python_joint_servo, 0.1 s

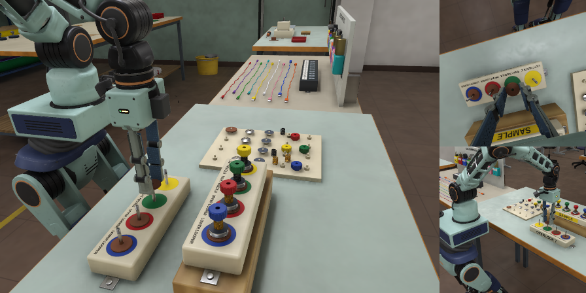R joints 88 44 68 113 -49 59 3, 385 -265 953, 1 0 -100, -1 100 0, 35. Torso joints 368. Base. Camera 661 -720 1277, -26 85 -46, 96 27 -3
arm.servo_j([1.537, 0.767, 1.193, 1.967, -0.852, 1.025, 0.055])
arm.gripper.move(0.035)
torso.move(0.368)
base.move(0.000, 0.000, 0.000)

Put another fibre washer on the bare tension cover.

arm.servo_j([1.532, 0.771, 1.184, 1.970, -0.859, 1.016, 0.059])
arm.gripper.move(0.030)
